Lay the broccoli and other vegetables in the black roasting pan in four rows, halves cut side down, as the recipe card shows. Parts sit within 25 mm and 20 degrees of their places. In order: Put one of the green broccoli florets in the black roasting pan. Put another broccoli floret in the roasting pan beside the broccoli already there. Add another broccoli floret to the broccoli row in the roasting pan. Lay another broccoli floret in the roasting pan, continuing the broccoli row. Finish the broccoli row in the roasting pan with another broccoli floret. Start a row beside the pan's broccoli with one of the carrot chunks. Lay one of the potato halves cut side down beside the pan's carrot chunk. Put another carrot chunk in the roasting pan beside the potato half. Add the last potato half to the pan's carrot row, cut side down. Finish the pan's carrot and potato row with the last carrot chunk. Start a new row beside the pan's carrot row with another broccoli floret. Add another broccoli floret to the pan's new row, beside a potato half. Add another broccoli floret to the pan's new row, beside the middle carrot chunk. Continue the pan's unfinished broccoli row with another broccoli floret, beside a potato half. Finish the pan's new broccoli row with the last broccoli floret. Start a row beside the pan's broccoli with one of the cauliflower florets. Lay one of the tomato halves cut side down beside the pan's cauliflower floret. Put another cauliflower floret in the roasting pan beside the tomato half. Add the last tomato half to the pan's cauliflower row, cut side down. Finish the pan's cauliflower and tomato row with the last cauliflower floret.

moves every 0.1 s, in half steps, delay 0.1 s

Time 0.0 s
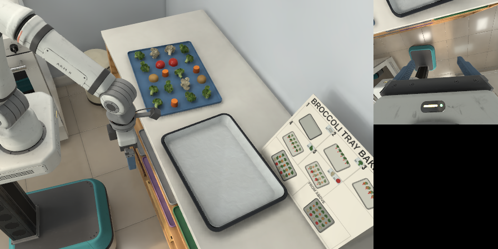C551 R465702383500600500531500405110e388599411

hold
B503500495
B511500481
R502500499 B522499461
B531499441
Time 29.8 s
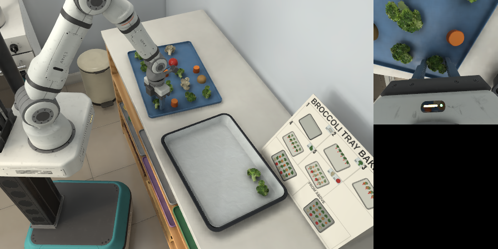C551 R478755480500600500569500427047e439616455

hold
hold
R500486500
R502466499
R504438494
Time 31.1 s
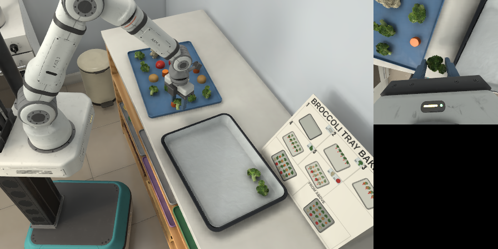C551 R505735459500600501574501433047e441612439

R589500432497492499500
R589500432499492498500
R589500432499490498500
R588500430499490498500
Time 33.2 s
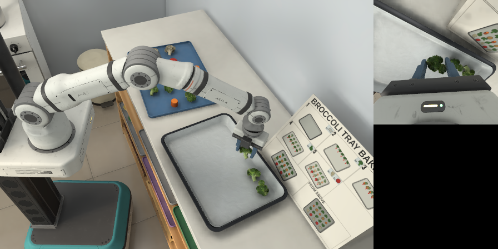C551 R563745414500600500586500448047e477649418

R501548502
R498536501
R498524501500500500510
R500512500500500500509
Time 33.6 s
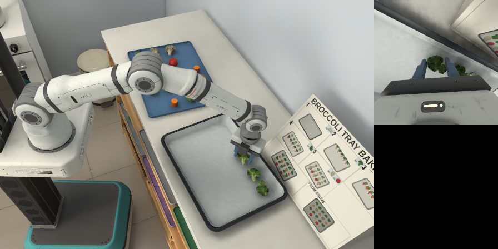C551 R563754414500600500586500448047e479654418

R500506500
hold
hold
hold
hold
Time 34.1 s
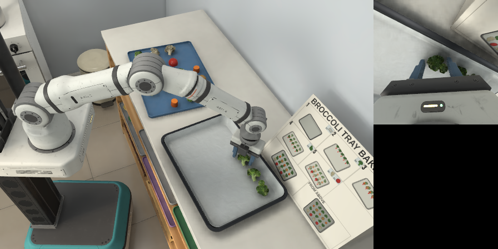C551 R563756414500600500586500448056e479655418

hold
R500486500
R498470501
R496444506
R489428515
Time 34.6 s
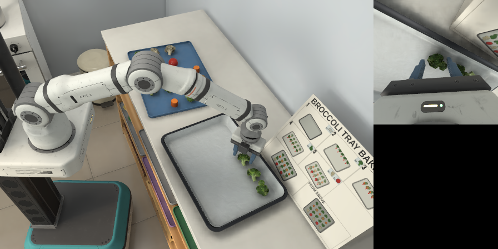C551 R562752414500600500586500448056e479653418

R473430541500498500500
R457446565500498500508
R447466582500496500500
R445480587500494500500
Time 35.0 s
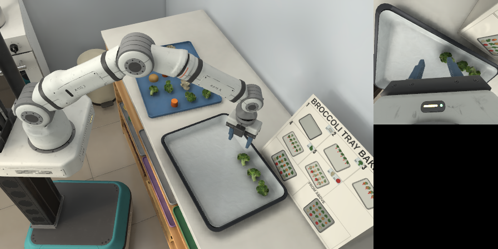C551 R556738425501600500586499449063e472642423

R444490590501494502500
R444496590501494502500
R442500591500494500500
R442500591500494500500
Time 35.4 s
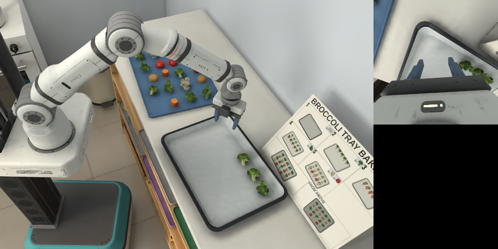C551 R544737444500600500588500453064e465632432

R442500591501494502500
R444500590501494502500
R443502588501494502500
R443502588500494500500
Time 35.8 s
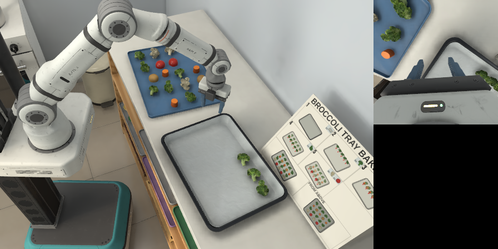C551 R530737465500600500591500458064e456626443

R441506589500494500500
R443510588500494500500
R449516581501494502500
R457520569503494501500
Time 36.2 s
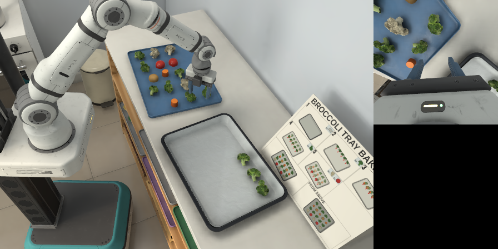C551 R519739484500600499592500462064e451624452

R469520547
R481516527500496500500
R491510515
R497506508
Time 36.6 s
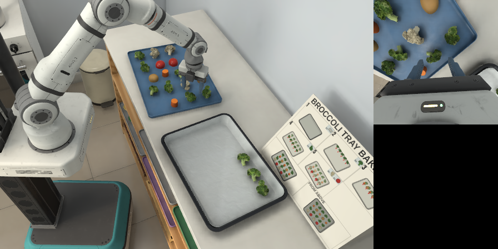C551 R514743491500600500594500465064e450625456

hold
hold
hold
R498516501
R496534502
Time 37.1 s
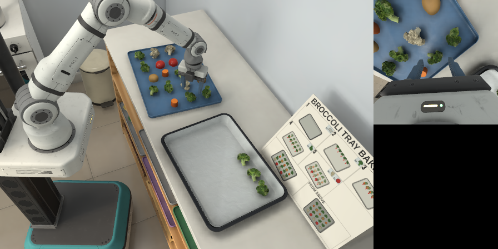C551 R514743491500600500594500465064e451626457

R496540502
R498534501
R498526501
R498524501
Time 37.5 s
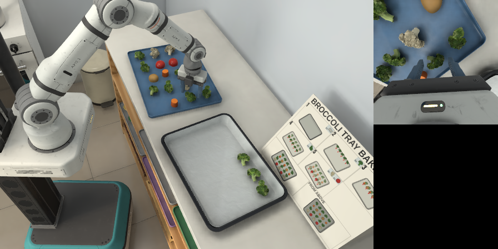C551 R513750492500600500594500465064e453628459

R500522500
R500518500500502500478
R500510500
R500504500
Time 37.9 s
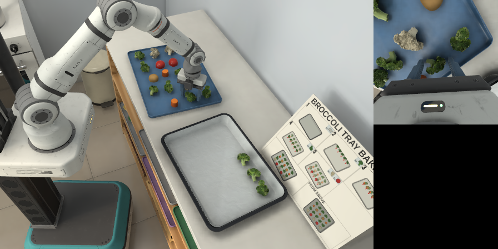C551 R513755492500600500593500464064e455631460

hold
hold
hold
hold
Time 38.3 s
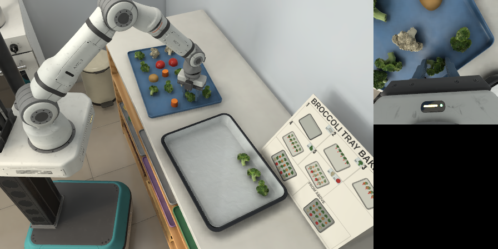C551 R513755492500600500593500464046e455631460

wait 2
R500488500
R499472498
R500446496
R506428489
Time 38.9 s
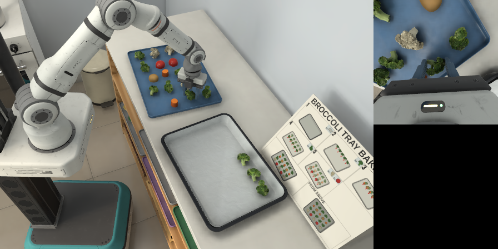C551 R513750491500600500593500464046e453628458

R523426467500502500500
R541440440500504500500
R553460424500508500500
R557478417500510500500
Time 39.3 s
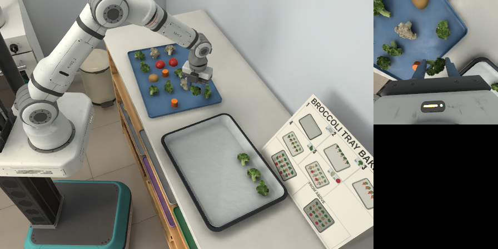C551 R519738483500600500592500462047e451624453

R559490416500510500500
R558496414500510500500
R558498414500512500500
R560500413499512498500
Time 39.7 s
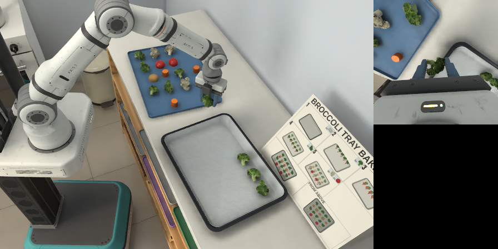C551 R532736464500600501589500455046e456625444

R560502413497512499500
R560504415498510501500
R559510416500510500500
R555514417499512498500
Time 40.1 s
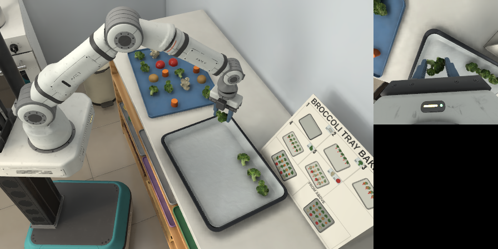C551 R544736446499600500585501447046e463631435

R547518429499510498500
R538522444500506500500
R526522463500504500500
R515516479
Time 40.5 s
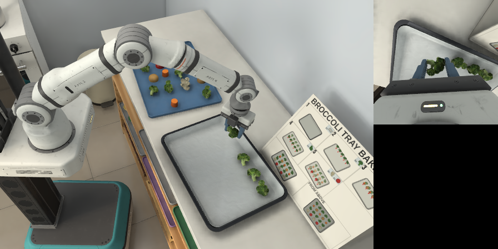C551 R554741432499600500582501442046e470639428

R507508491
hold
hold
hold
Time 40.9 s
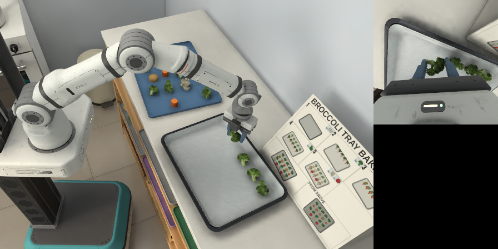C551 R555742430500600500581500442046e472641426

R498498501
hold
R498498501
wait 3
R499520503
R499540503
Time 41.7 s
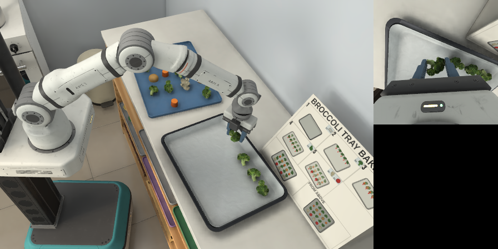C551 R555742430500600500581500442046e472641427

R499552503
R500548500
R500538500
R500524500499500498510
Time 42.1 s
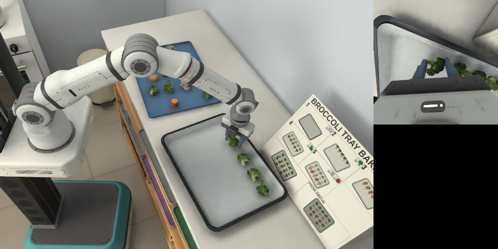C551 R555754431500600500581500442046e475647427

R500512500500500500509
R500504500
hold
hold
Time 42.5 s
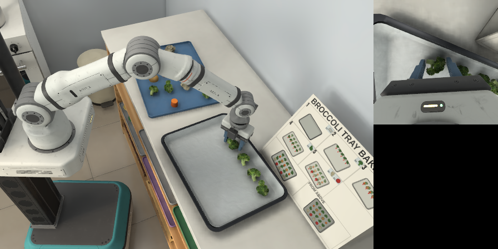C551 R555755431500600500581500442055e476648427

hold
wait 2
R498484501
R498466501
R492438507
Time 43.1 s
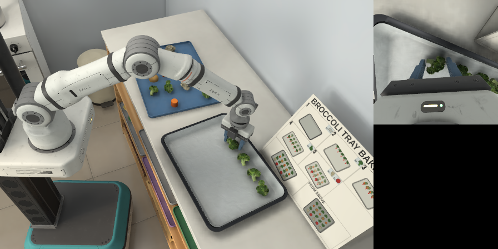C551 R555752431500600500581500442055e475646427

R480422521
R460428546500504500500
R442450569500508500500
R432472584500510500500
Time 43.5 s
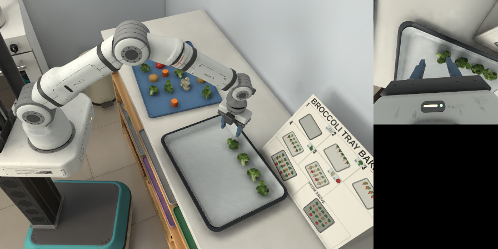C551 R549739438500600500580500440055e469637429

R428486588500514500500
R426496588501516502500
R426498588501516502500
R428500588501516502500
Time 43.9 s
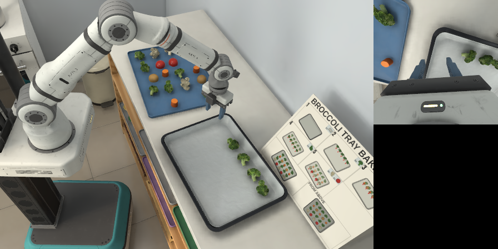C551 R532737459500600500573500431055e457625440

R428500588500516500500
R428500588500514500500
R425498587501514502500
R425500587501516502500
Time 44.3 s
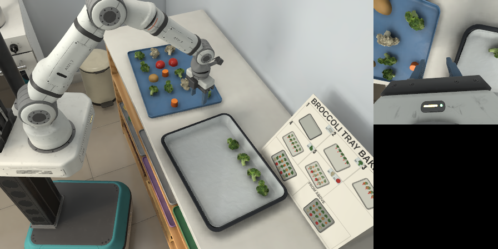C551 R518737475501600500566499425055e451621447

R426500588501516502500
R426500588500516500500
R428498588500514500500
R428498588503514501500
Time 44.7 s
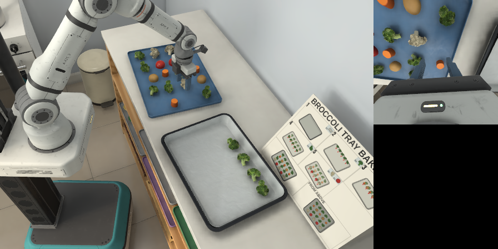C551 R503737494501600499556499417055e443618455

R426500588503516501500
R426500588501516502500
R426500588501516502500
R428500588500516500500
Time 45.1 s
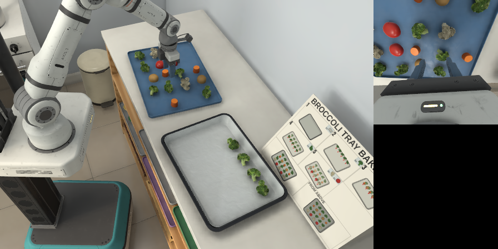C551 R487736513500600500546500411055e435617464

R427500586500514500500
R425500587501514502500
R425502587501516502500
R428506588502516499500
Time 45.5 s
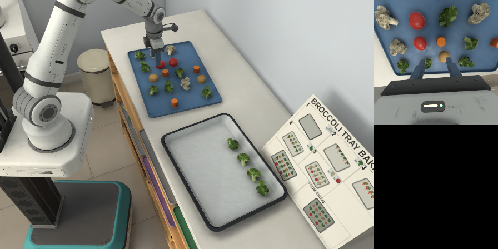C551 R470737534500600499534499406055e426620475

R427510586502514499500
R432514582501514502500
R441518572501514502500
R456520552501512502500
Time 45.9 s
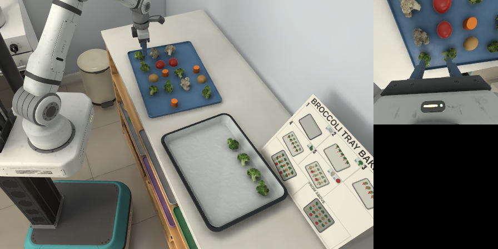C551 R457739549500600499525499403055e422623483

R472518533502510499500
R487512516502506499500
R494508507
R499502503
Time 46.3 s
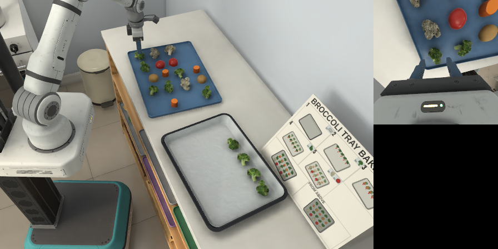C551 R451743556501600500519500402055e419627489

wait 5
R502500499
hold
hold
hold
R504518500500502500500
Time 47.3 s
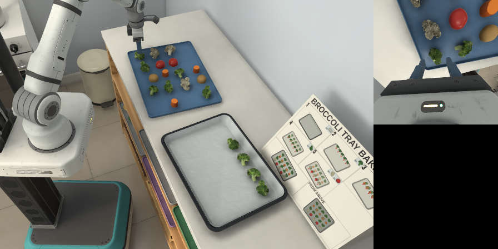C551 R452743556501600500519500402055e419627489

R508536499500504500500
R506540500
R503532501
R500526500
